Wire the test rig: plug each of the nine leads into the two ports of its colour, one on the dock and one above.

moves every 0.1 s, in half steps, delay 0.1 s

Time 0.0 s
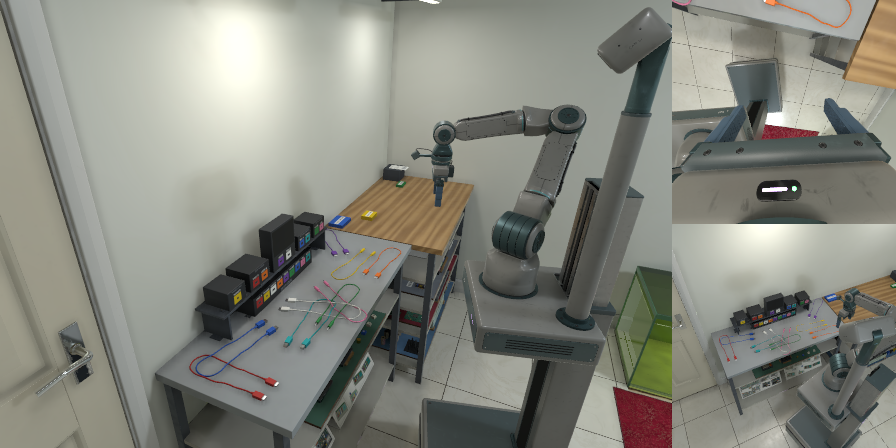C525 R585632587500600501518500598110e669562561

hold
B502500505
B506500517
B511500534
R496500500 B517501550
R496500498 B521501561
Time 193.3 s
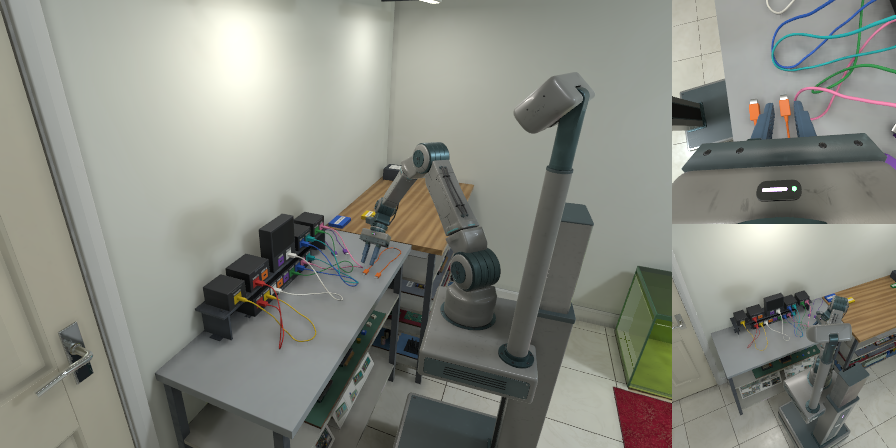C525 R527703597467579448416501554027e574591575

R521506487500498500500
R529510481500494500500
R532512479500494500500
R533514477500496500500
R532516479500496500500
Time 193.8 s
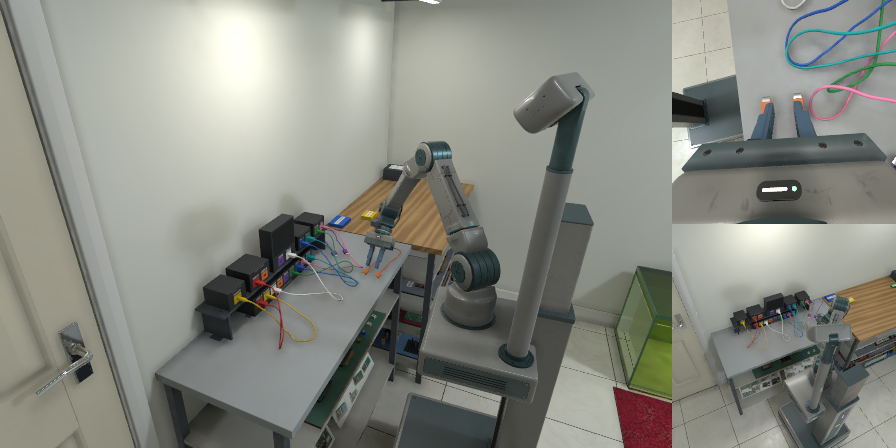C525 R534705593469579447414500551027e577590575

R522522485
R512524491
R505520496
R503514499
R500508500
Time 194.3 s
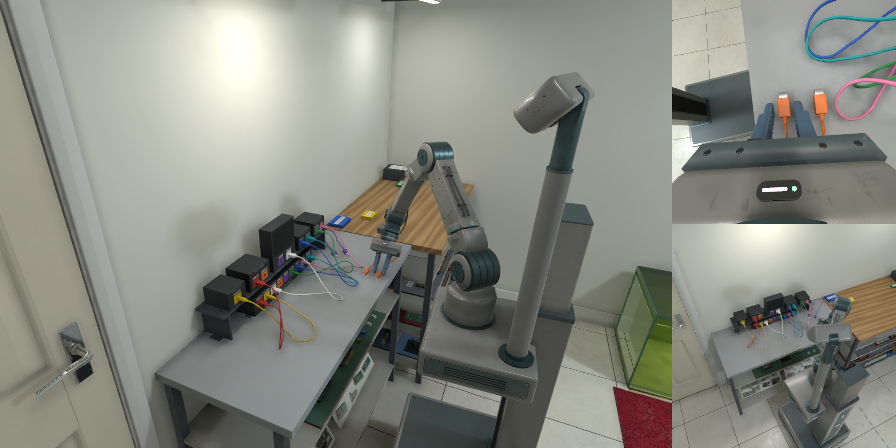C525 R538711590470579447413500550027e577591577

hold
hold
R500504500500500500473
hold
hold
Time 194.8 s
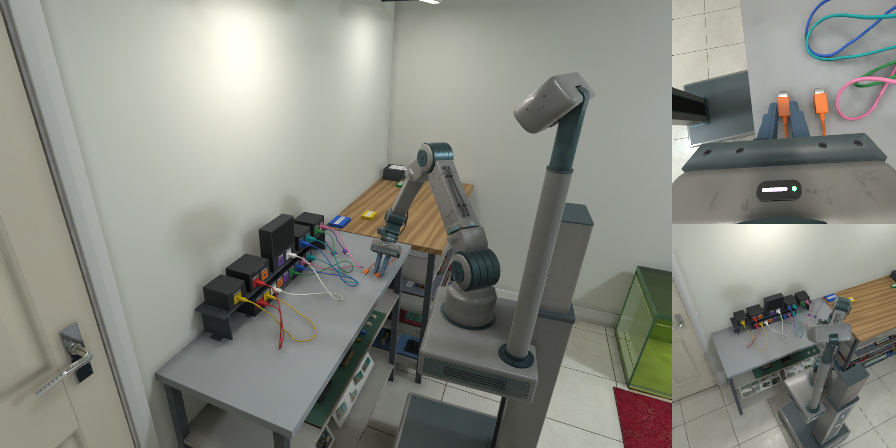C525 R538711590469579447413500550016e577591577

hold
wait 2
R501478498e494484483
R500450500502500496500
R496422511507500495500
R493406526513502493500
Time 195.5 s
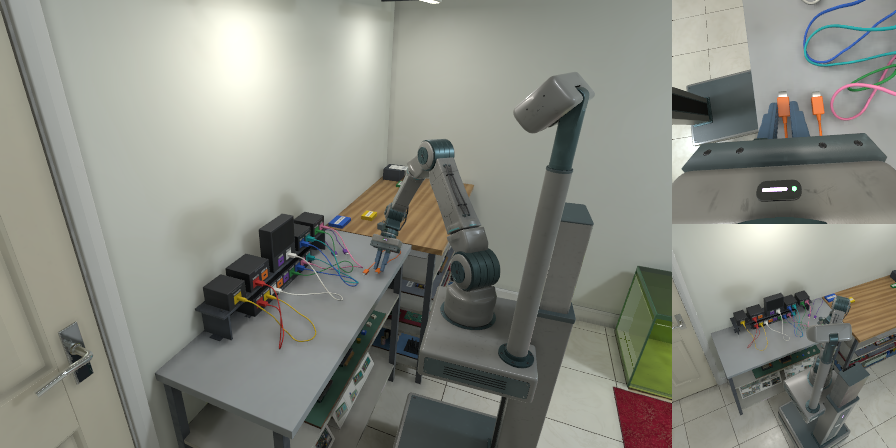C525 R538701591471581449413500550016e577585571

R486396545520508488500
R480392562526514482500
R477390570528526479500
R475392573525536480500
R477390570518544485500
